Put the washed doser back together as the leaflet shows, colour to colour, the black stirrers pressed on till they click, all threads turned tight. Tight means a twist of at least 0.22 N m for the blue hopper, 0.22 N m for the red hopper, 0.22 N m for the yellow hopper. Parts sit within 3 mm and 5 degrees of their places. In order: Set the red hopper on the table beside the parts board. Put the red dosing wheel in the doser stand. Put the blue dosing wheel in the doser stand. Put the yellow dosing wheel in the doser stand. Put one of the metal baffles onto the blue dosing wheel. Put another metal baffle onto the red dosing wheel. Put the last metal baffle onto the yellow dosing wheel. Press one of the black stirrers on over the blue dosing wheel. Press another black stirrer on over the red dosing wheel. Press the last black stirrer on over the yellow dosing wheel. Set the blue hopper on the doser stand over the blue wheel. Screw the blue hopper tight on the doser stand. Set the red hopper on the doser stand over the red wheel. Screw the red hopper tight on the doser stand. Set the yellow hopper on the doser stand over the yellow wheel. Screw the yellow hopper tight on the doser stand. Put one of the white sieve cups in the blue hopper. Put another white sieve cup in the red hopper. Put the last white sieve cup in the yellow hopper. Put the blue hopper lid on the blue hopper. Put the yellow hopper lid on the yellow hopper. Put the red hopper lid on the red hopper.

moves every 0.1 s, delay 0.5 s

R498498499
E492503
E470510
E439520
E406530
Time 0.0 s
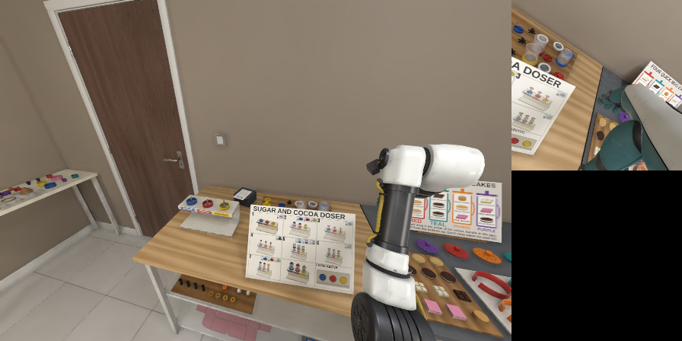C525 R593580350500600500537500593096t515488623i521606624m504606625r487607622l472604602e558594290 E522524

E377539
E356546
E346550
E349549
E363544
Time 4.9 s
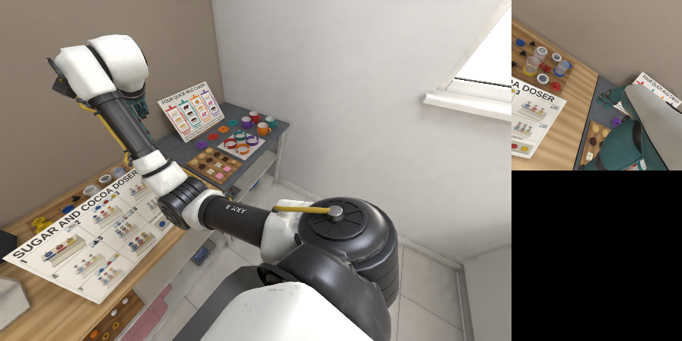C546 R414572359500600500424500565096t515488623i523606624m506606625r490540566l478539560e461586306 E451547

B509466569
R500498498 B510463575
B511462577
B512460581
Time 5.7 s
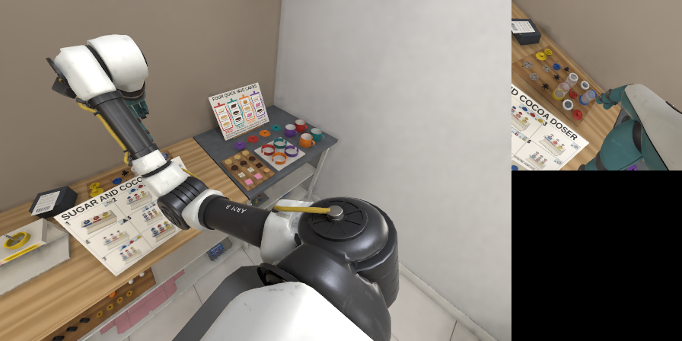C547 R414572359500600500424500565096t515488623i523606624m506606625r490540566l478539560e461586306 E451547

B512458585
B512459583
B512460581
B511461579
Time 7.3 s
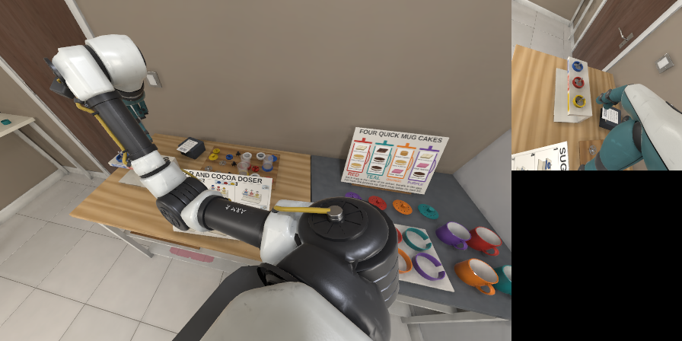C547 R414572358500600500424500564096t515488623i523606624m506606625r490540566l478539560e460586304 E451547

hold
hold
hold
hold
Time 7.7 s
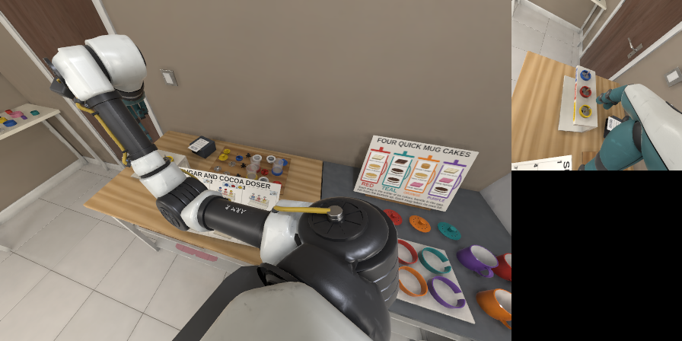C547 R414573358500600500424500565096t515488623i523606624m506606625r490540566l478539560e461586304 E451547

R501503504t500509501i501487501m500491500
R502508509t500512501i501485501m500488500
R506515517500501500500t500512501i500487500m500488500
R512520524500502500500t500505500i500496500m500495500
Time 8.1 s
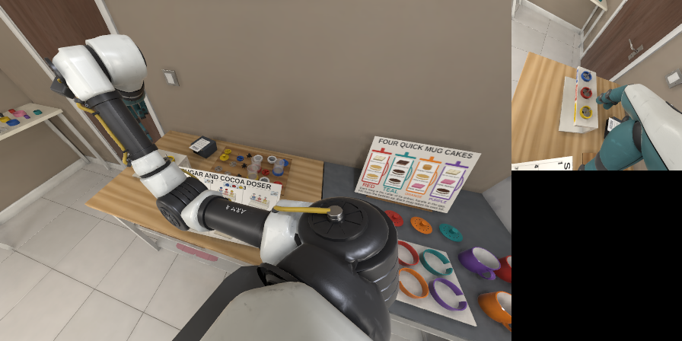C547 R414572358500600500424500565096t515488623i523606624m506606625r490540566l478539560e461586305 E451547

R523525529500502500500t500505500i500498500m500495500
R534525531i500498500m500499500l501500499
R544521528501501500500t500512501i500493500m500495500r500500498l501500498
R550517524501502500500t500504500i500498500m500498500r501500500l501500499
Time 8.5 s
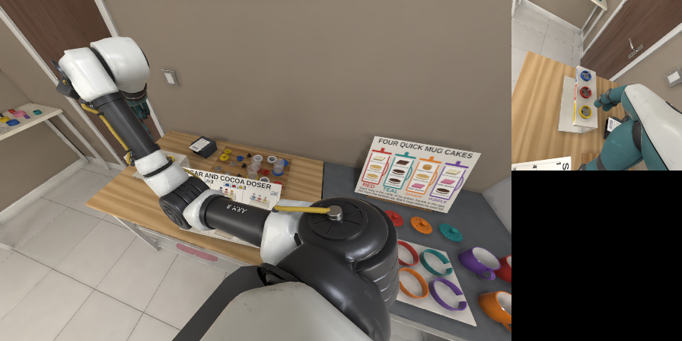C547 R414574360500600500424500564087t515495624i524594626m506599625r490540566l478539560e462587306 E451547

R553513520t500499500i500501500m500498500r500500501
R554512520t500496500i500504500l500500501
R551514523500501500500t500497500
R546519527500502500500
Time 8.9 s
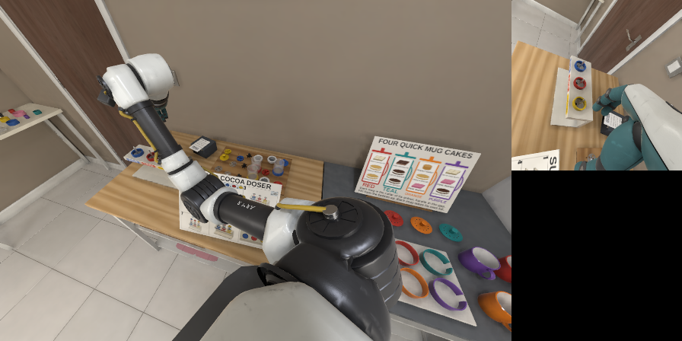C547 R422584372500600499425501566073t515503624i524589625m506592625r490540566l478539560e471593314 E451547

R540525531
R535530533500502500500
R533535534
R532536533500502501500
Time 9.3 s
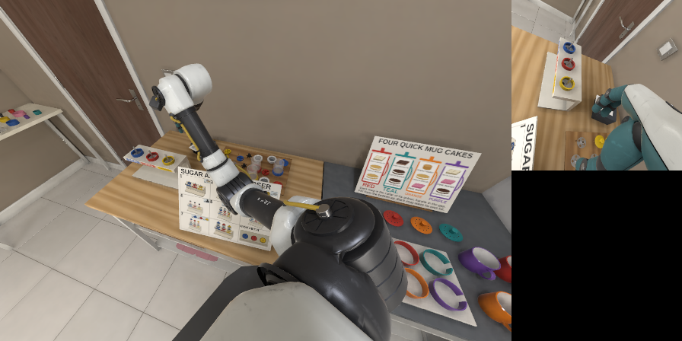C547 R442590381500600500426500567069t515505625i524588625m506590625r490540566l479539559e491602325 E451547

R532536532
R532536531
R533537530
R534538528
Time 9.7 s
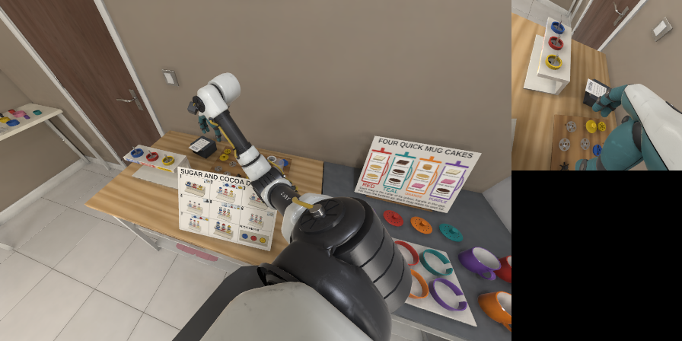C547 R458600394501600500428500569070t515504625i524589625m506590625r490540566l479539560e514604332 E451547

R535539526
R535540525
R536541523
R535540520
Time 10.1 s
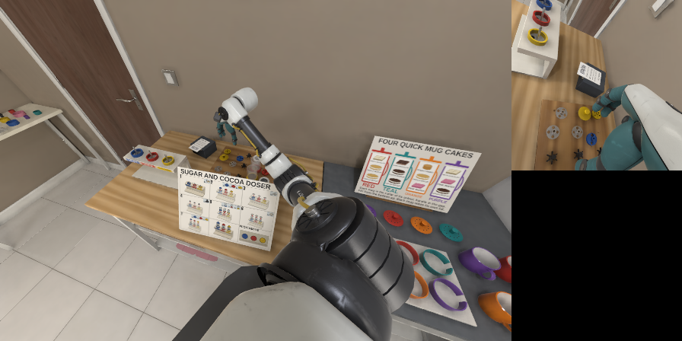C547 R471615408500600499429500570070t515504625i524589625m506590625r490540566l479539560e531603334 E451547

R532540516
R527536512501501500500
R519530507
R512522504
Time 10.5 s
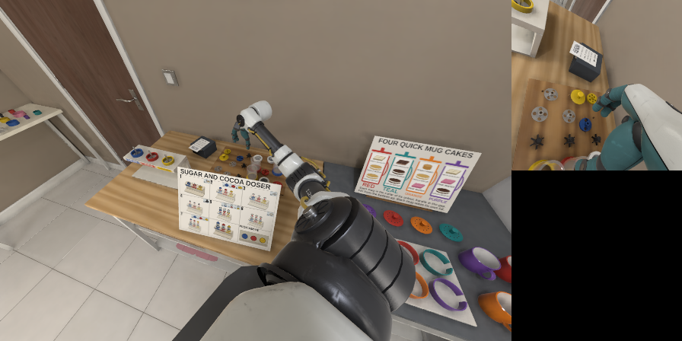C547 R484632419500600499429500570070t515504625i524589625m506590625r490540566l479539560e539601334 E451547

R506514501
R503507499
R501502498
hold
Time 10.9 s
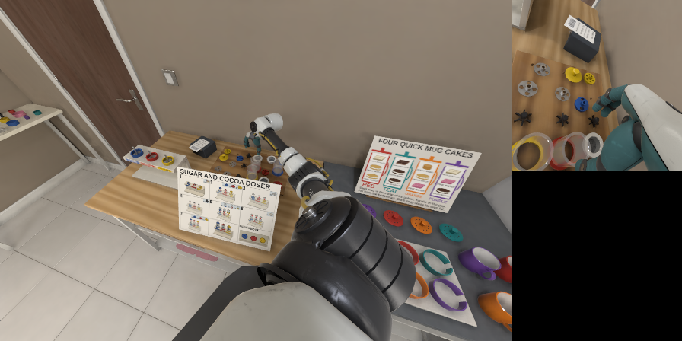C547 R497648427499600500429500570070t515504625i524589625m506590625r490540566l479539560e540601335 E451547

hold
hold
hold
hold
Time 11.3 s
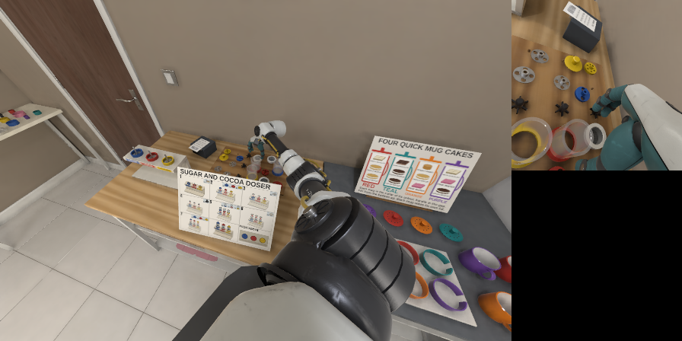C547 R500655428500600500429500571070t515504625i524589625m506590625r490540566l479539560e539601335 E451547

R500496497
R499495496
R500496497
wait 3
R499499498
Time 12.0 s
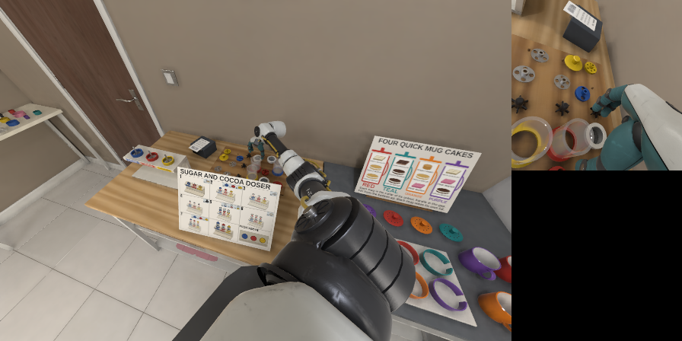C547 R500655428500600500429500571070t515504625i524589625m506590625r490540566l479539560e539601335 E451547

R497501498
R497505498
R497509498
R499514498
R499517498
R500519498
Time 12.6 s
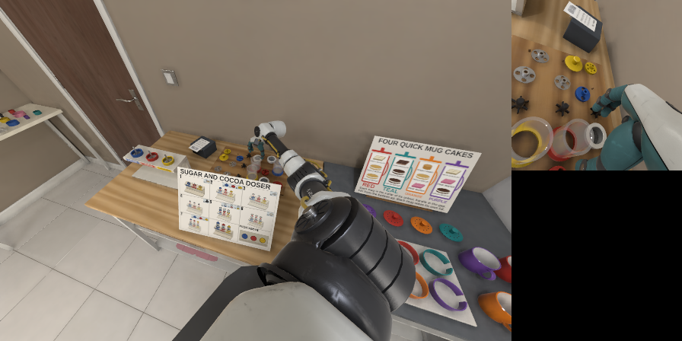C547 R500655428500600500429500571070t515504625i524589625m506590625r490540566l479539560e539601334 E451547

R499519498
R500516498
R499511498t500505500i500494500m500494500
R500506498t500511500i500488500m500488500
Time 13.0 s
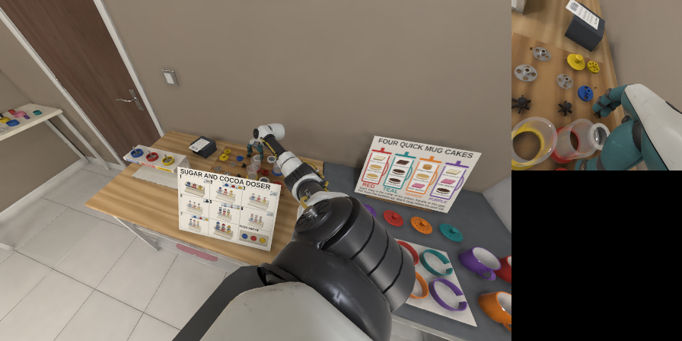C547 R499659428500600500429500571070t515504625i524589625m506590625r490540566l479539560e537602334 E451547

R500502498t500511500
Rt500504500i500498500m500498500r500500499
Rt501517498i499493499m500494498r500500498l500500498
Rt502533493i498485498m500486496r500500497l501500497
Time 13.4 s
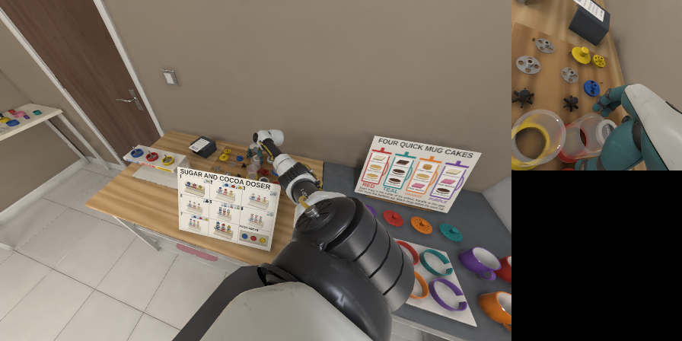C547 R499667428500600500429500571070t515504625i524589625m506590625r490540566l479539560e532602335 E451547

Rt503541488i498480496m500481494r500500497
Rt503535490i498481497m500483495r500500497l501501497
Rt503533491i499480496m500481495r500500497
Rt502528494i499484498m500484497r500500497l500500498
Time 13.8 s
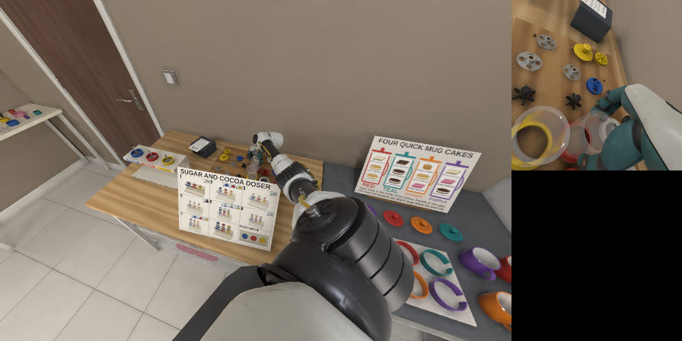C547 R499670428500600500429500571054t515512625i524581625m506581625r490540566l479539560e530602335 E451547

R500494497t502520496i499488498m500488498r500500497l500500498
R500487497t501515498i498491499m500491499l500500498
R502480499500502499500t501511499i499493500m500493499r500501497l500501498
R505474501500504499500t501509499i499495500m500495499l500501498
R513470502500508500500t501509499l500501498
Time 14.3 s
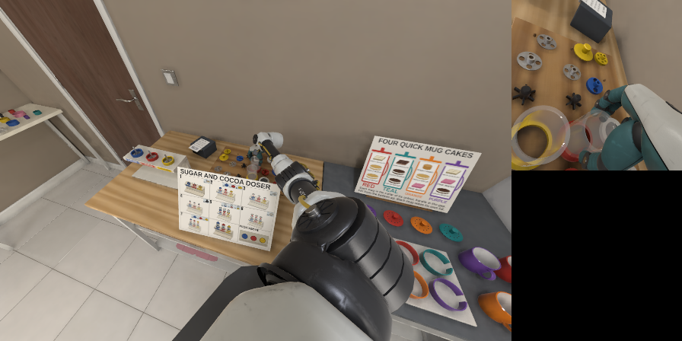C547 R499670428500600500429500571049t515515624i524580625m506580625r490540562l479540556e530602335 E451547

R523466503500514500500t501513499i499494499m500494499r500501499
R529464503500518500500t501517498i499491499m500492499l500501499
R529463503500519500500t501519497m500491498r500501499
R526466502500519500500t501520497i499490499r499501499
